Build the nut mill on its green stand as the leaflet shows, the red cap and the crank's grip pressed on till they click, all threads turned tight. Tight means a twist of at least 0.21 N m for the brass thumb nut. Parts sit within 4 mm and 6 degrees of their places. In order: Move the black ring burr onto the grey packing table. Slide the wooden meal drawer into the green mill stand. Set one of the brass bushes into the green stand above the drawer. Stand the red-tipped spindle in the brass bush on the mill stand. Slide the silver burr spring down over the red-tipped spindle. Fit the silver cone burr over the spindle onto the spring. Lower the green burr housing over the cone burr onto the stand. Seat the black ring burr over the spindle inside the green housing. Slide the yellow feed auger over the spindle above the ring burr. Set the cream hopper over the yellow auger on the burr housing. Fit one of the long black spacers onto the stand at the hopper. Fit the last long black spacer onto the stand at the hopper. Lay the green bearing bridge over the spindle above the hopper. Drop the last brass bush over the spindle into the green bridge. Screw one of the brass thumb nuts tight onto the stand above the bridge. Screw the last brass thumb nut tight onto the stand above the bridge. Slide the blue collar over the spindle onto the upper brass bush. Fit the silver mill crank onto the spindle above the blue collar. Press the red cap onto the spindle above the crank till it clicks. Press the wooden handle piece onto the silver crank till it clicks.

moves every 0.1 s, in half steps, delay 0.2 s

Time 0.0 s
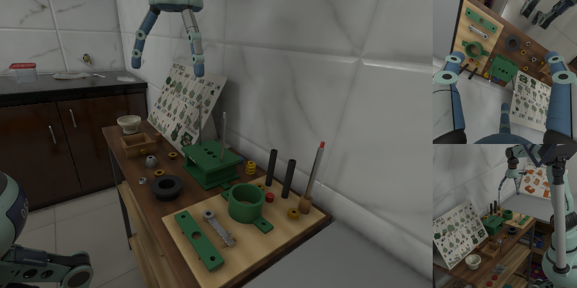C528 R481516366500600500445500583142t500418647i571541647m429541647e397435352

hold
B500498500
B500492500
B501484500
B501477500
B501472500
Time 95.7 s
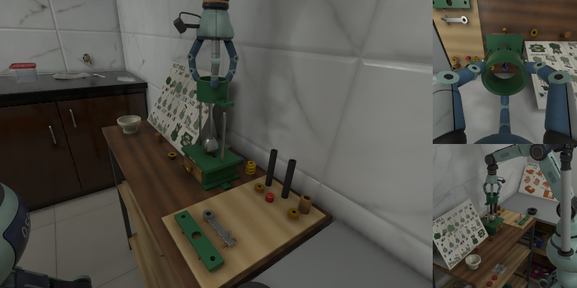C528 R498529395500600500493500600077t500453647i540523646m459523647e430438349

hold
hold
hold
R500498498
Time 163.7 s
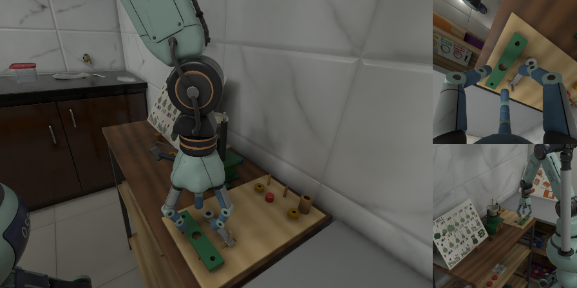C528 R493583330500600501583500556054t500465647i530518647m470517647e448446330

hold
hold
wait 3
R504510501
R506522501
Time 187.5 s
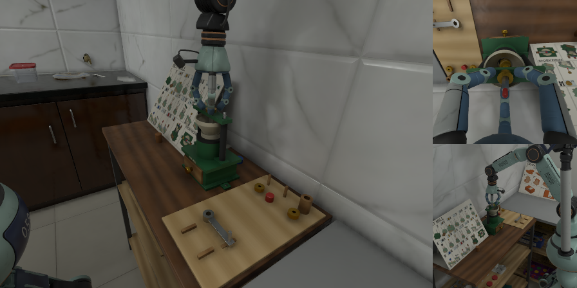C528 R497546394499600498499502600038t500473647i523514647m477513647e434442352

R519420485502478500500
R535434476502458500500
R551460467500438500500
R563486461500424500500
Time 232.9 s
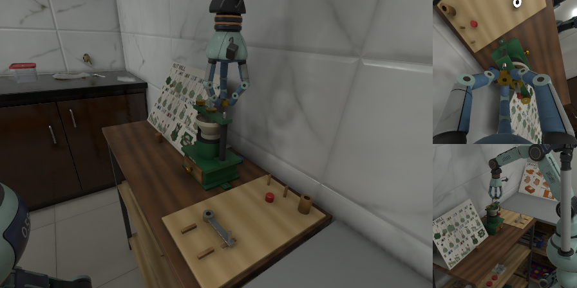C528 R506538384501600499410501544022t500481646i516509646m484509646e435440347

R502506490
R499506494
R501508496
R500508498
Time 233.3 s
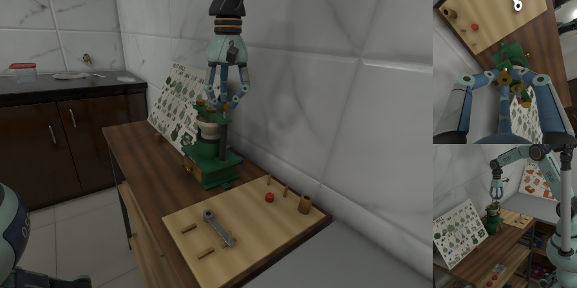C528 R506540382502600499410502544022t500481646i516509646m484509646e435440347

R500506500
R500504500
R500504500
R500506500
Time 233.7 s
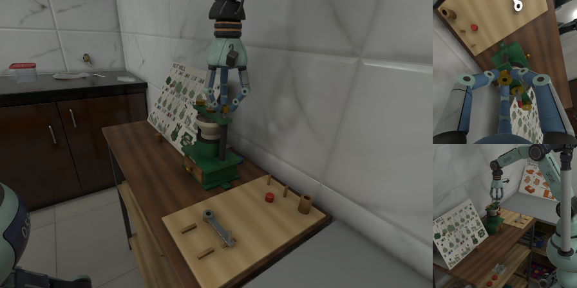C528 R506541382502600499410502544022t500481646i516509646m484509646e436441347

R500508500
R500510500
R500510500
R500510500
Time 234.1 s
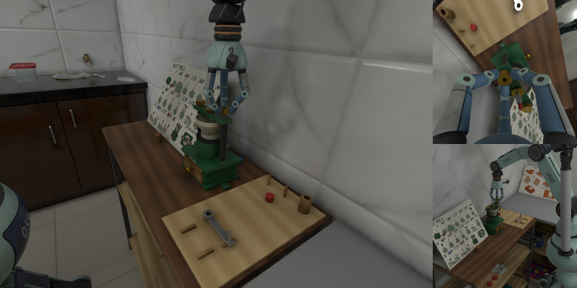C528 R506543382502600499410502544022t500481646i516509646m484509646e436441347

R500508500
hold
hold
R500500500500548498500
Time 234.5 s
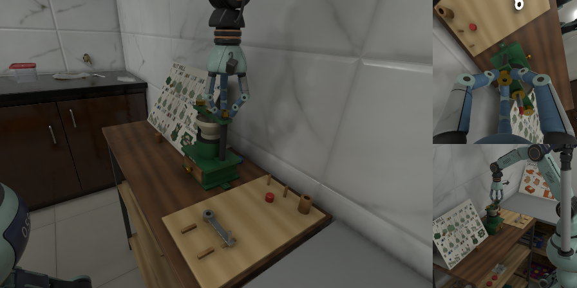C528 R506544382502600499410502544022t500481646i516509646m484509646e437442348

R500500500502594498500
R500500500502612498500t500513494m514492493
R500502500502614500500
R500502500502614498500
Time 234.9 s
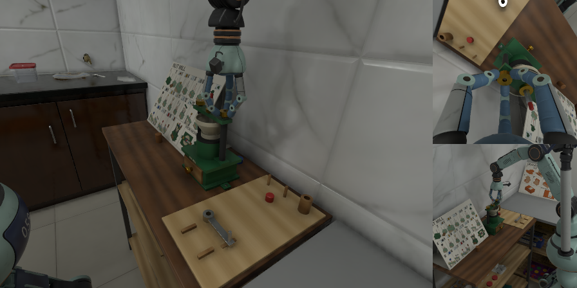C528 R506544382502600499447502585022t500481646i517509646m484510646e436441348

R500500500502614498500
R500500500502612498500
R500500500502614498500
R500500500502614498500
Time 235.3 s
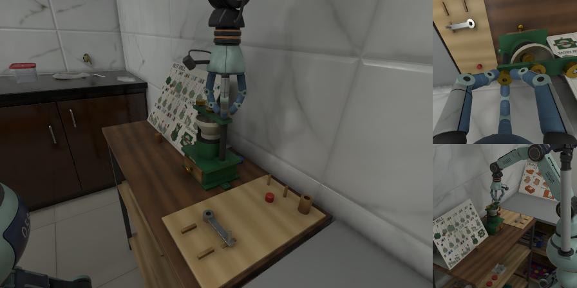C528 R506545382502600498529501596022t500481646i517509646m484510646e437442348

R500500498502614498500
R500500498504614499500
R500502500504614499500
R500500500502614498500
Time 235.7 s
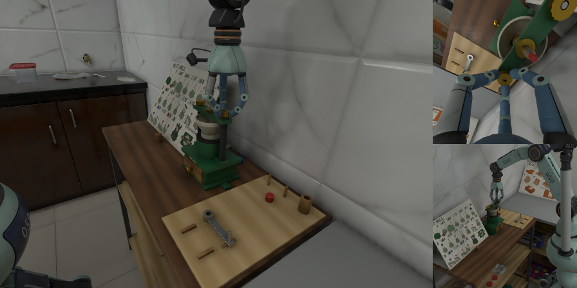C528 R506545382502600499591499541022t500481646i517509646m484510646e437442348

R500500500502612498500i485492492m513490493
R500502498502612498500
R500500498502614498500
R500500498502614498500
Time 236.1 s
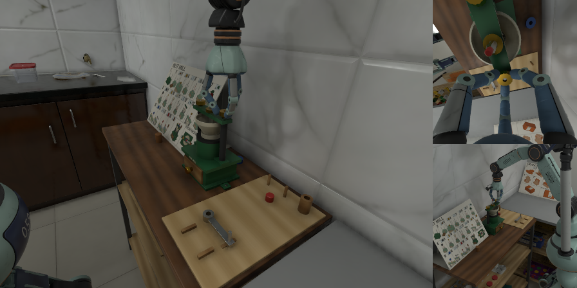C528 R506545382502600499591498459022t500481646i517509646m484509646e437441348

R500502498502614498500
R500500498502614498500
R500500498502612498500
R500502498502612498500
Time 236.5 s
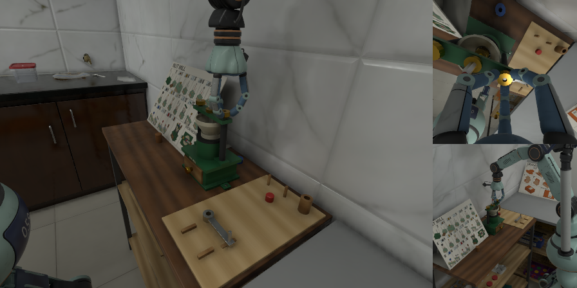C528 R506545382502600499528498404022t500481646i516509646m484509646e437441348

R500500498502614498500
R500500498502616498500
R500502498502608500500t500510496i489494495m510494495
R500502498500568500500t500503499i496498499m504498499
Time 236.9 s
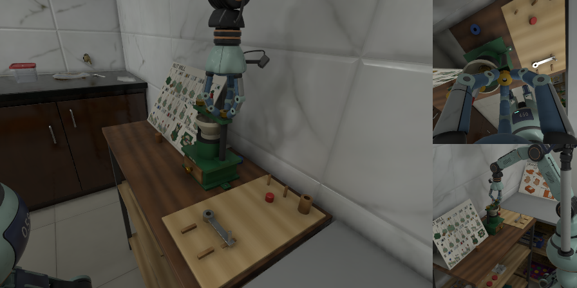C528 R506545382502600499447500415022t500481646i516509646m484509646e436441348

Rt500499500i501500500m499501500
R500502500500504500500t500498500i503501500m498501500
hold
Ri501501500
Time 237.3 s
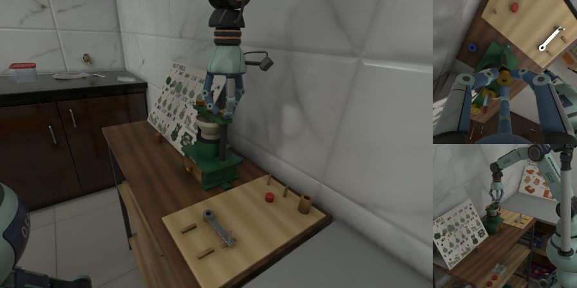C528 R506545382502600499424500435027t500478646i518510646m481510646e437442348

R500498500500492500500
R500494500500452500500
R500490500500412502500
R500494500498392502500
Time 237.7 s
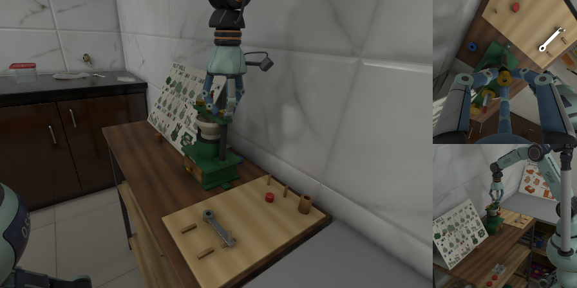C528 R506544382502600499434500425028t500478646i519511646m481510646e437441348

R500498500498390500500
R500498500500390500500
R500498500500388502500
R500500500500390502500
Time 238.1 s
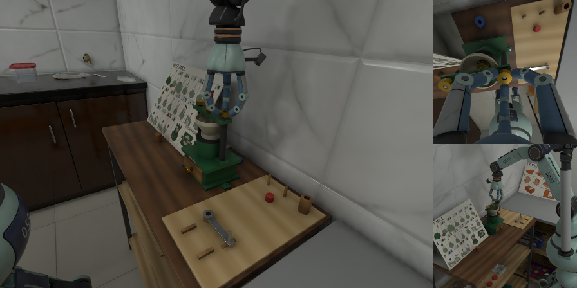C528 R506543382502600499510499401028t500478646i519511646m481510646e436441347

R500500500500388502500t500499500i501500500m499501500
R500500500500388500500i501500500
R500500500500388500500
R502500500500388500500
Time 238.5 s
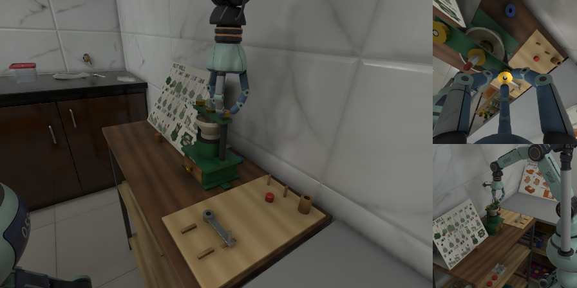C528 R506543382501600500580499440029t500477646i519511646m480511646e436441347

R502500500500390500500
R500500500500390500500
R500500500500388500500i501501500
R500500500500390500500
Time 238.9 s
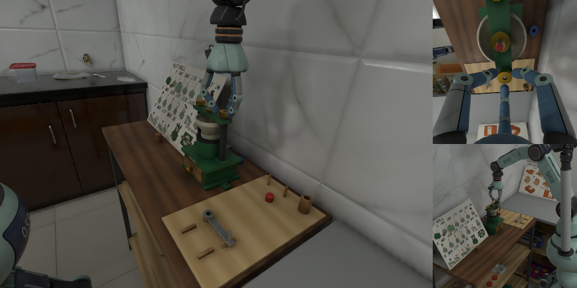C528 R506543382500600501598499519030t500477646i520511646m480511646e437441347

R500500500500390500500
R500500500500390500500t500499500
R500500500502390500500
R500500500502388500500
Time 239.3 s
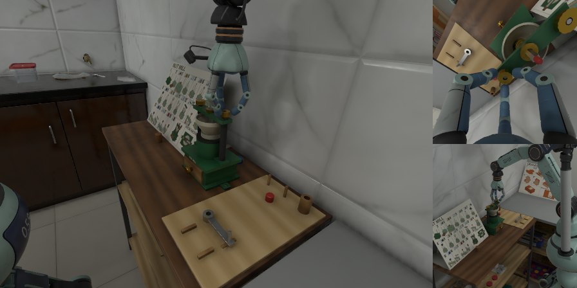C528 R506543382500600501552499585031t500477646i520512646m480511646e437442347

R500500500500388498500
R500500500500388498500
R500498500502390498500
R500500500502390498500
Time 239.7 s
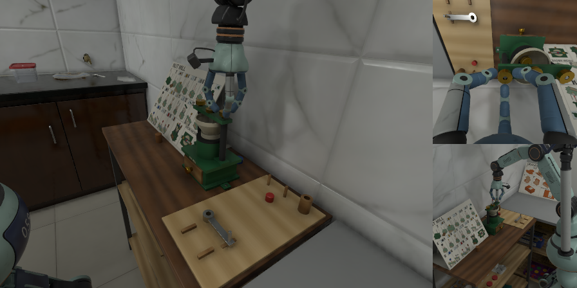C528 R506543382499600501471498596031t500476646i520512646m480511646e437442347

R500500500502388498500
R500502500502390498500
R500502500502388498500
R500506500503388496500
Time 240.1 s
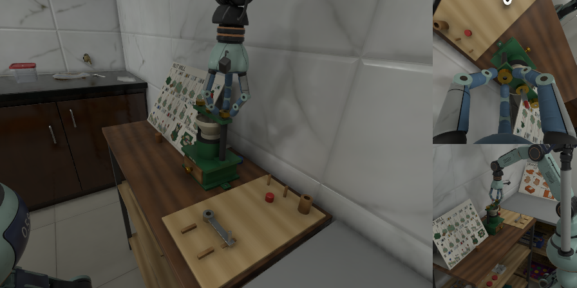C528 R506543382498600502410497543031t500476646i520512646m480511646e437442347

R500506500503398496500t500504500i496498500m504498500
R500504500502438498500
R500502500500478500500t500504500i496498500
Rt500504500i500499500m500501500
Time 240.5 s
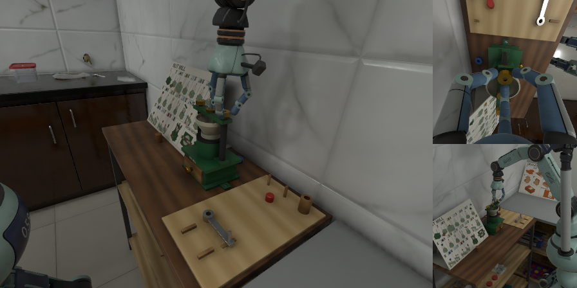C528 R506544382498600503403499476026t500479646i518511647m482510646e438442347

Rt500502499i497498498m504498498
Rt500507497i491494495m510494495
Rt500510495i485491493m515491493
Rt500508497i489493495m512493495
Ri490494495m511494495
hold
Rt500508496
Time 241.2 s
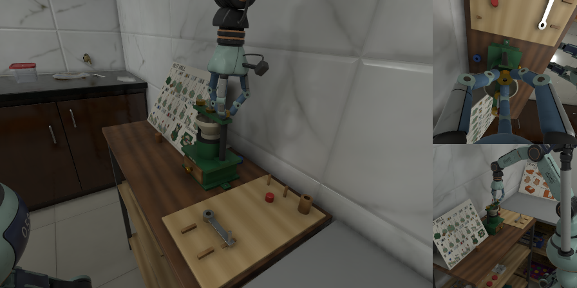C528 R506544382498600503403499475022t500481646i517510646m483509646e438442347

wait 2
R500500500500546502500
R500500498500592502500
R500500498497612504500i488495494m512493494
R500500498497612504500t500510496i487494494m513492493
R500500498497614504500t500511495i485493493m515491492
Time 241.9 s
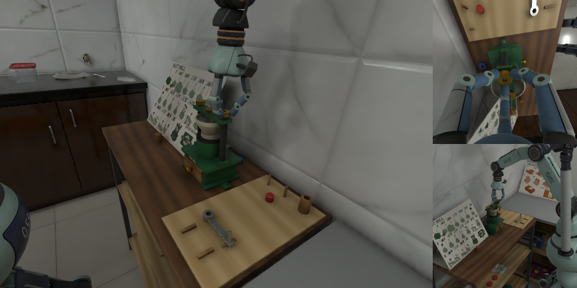C528 R506545382498600503404497528022t500481646i517509646m483510646e438442347

R500498498497612504500t500511495i484492492m516490491
R500500498497612504500
R500500498497612504500
R500498498497612504500
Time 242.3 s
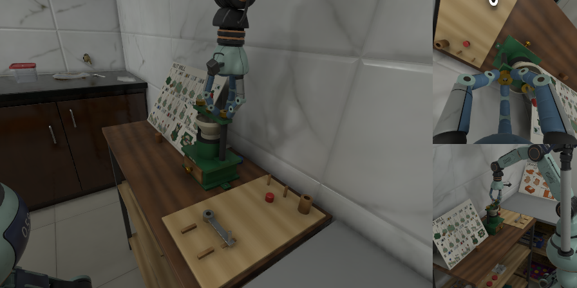C528 R506545382498600503458497591022t500482646i516510646m484510646e438442347

R498500500497614504500
R498500500499612504500
R498498498499612504500
R500498500497612504500
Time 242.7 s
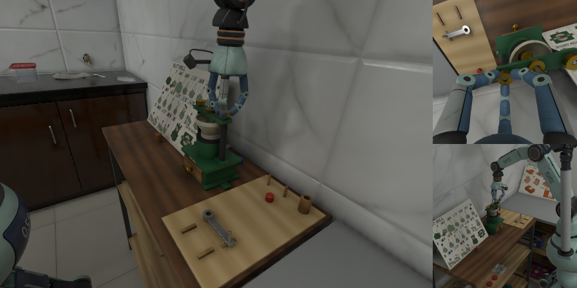C528 R506545382498600503540498592022t500482646i517510646m484510646e438442347

R500500500497612504500
R498500500499610504500
R498498500499610504500
R500500500497612504500
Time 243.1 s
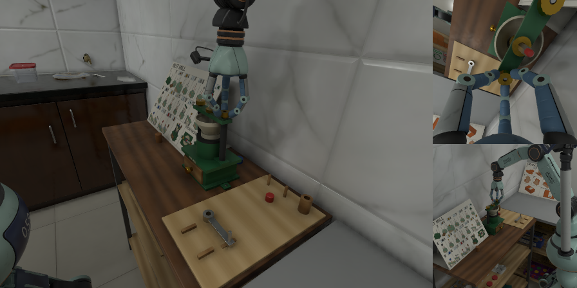C528 R506545382498600503595501532022t500482646i517510646m484510646e438442347

R500500500497612504500
R500498500497614504500
R500498500499612504500
R500500500499612504500i483493491m514491492
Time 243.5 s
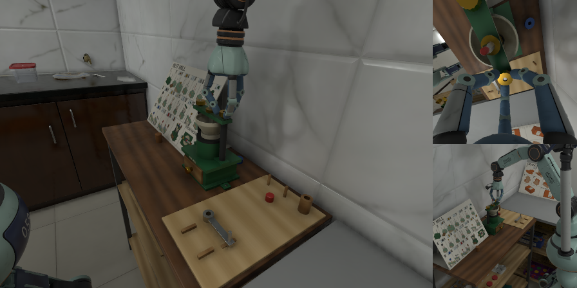C528 R506545382498600502587503451022t500481646i517509646m484509646e438442347

R500500500497612504500
R500498502497612504500
R500498500497612504500
R500500500497612504500
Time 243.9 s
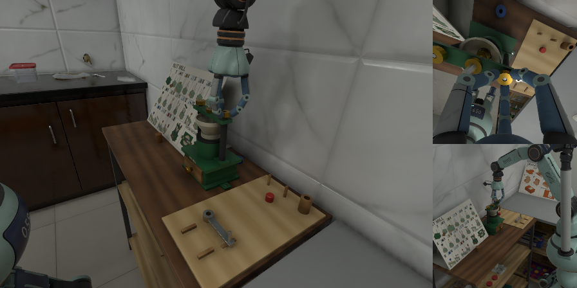C528 R506545382498600503521503402022t500481646i516510646m484509646e438442347

R500500500498612502500
R500498500498612502500
R500498500499604504500t500509496i488495494m512493494
R500500500500564502500t500503499i496498499m504498499
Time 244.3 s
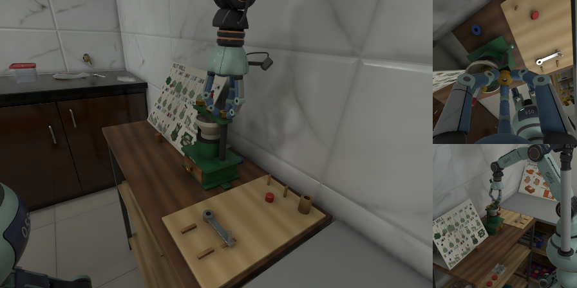C528 R506545382498600502441501419022t500481646i516510646m483509646e438442347

Rt500499500i501500500m499500500
R500498500500504500500t500497500i502501500m498501500
hold
hold
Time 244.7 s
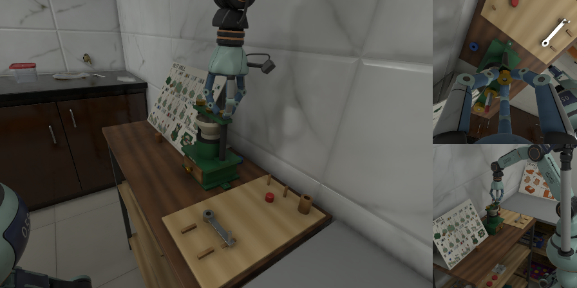C528 R506545382498600503420500439026t500479646i518510646m482510646e438442347

R500500500500492500500
R500496500500454498500
R500492500500412498500
R500494500503394496500
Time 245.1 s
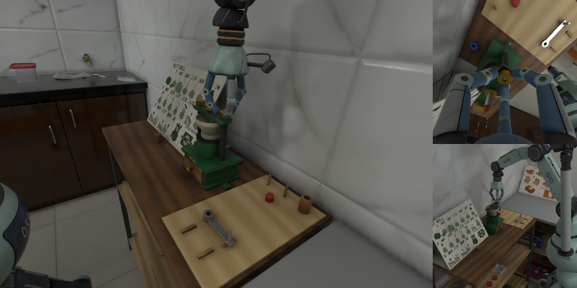C528 R506544382498600503430501429028t500478646i518511646m481510646e438442347

R500498500503390496500
R500500500503390496500i501500500m499501500
R500500500503388496500t500499500i501501500
R500500500501390496500i502501500
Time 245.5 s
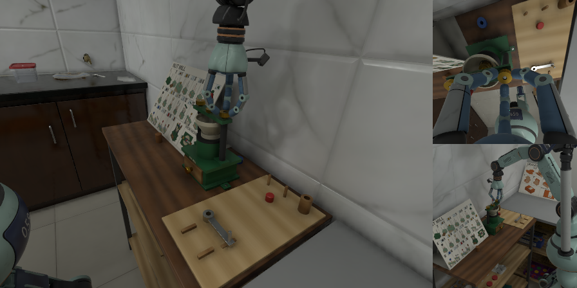C528 R506543382498600503504503400028t500478646i518511646m481510646e437442347

R500500500501390496500
R500500500502390498500
R500500500502390498500
R500500500503390496500m500501500
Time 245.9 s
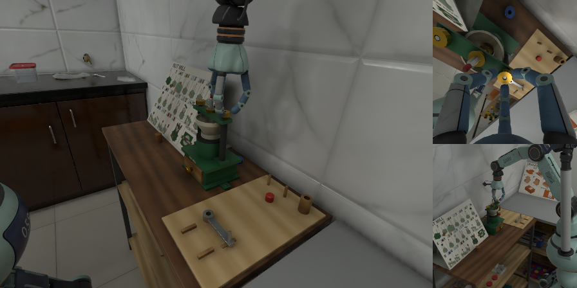C528 R506543382498600503577503436031t500477646i520512646m480511646e437442347

R500500500503388496500
R498500500503388496500
R500500500503388496500
R500500500501388496500
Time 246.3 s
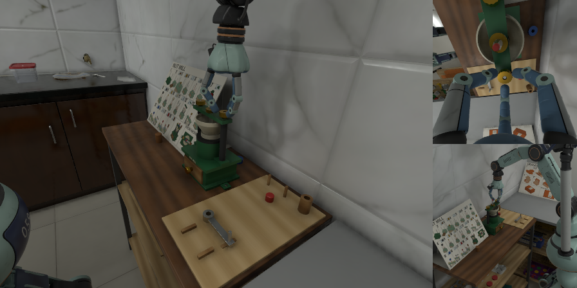C528 R506543382498600503599502513031t500477646i520512646m480512646e437442347

R500500500501390496500
R500500500503390496500
R500500500503388496500
R500500500501390496500
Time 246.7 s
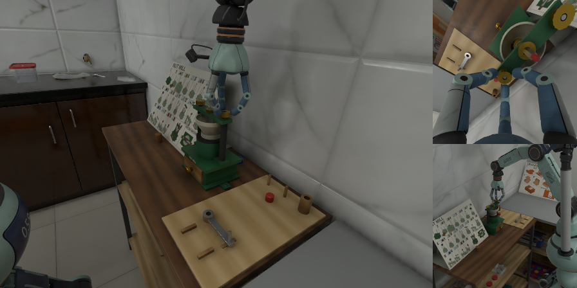C528 R506543382498600503557499582031t500477646i520512646m480512646e437442347

R500500500501390496500
R500500500503390496500
R500500500503388496500
R500500500501388496500
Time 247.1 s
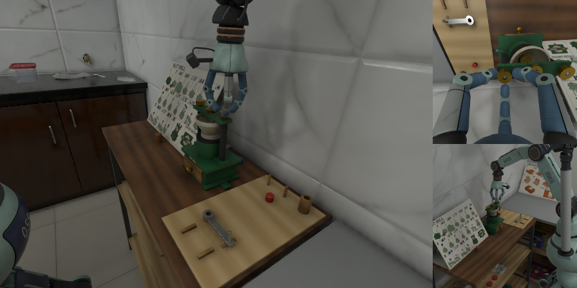C528 R506543382498600503478497597031t500477646i520512646m480512646e437442347

R500500500501390496500
R500502500503390496500
R500504500503388496500
R500506500501390496500
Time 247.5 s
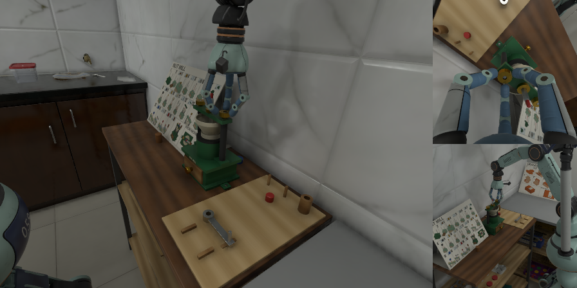C528 R506543382498600503413497549031t500477646i520512646m480512646e437442347

R500506500501396496500t500504500i497498500m504497500
R500504500502436498500
R500502500500478500500t500504500
R500500498500496500500t500499500i497498500m500501500
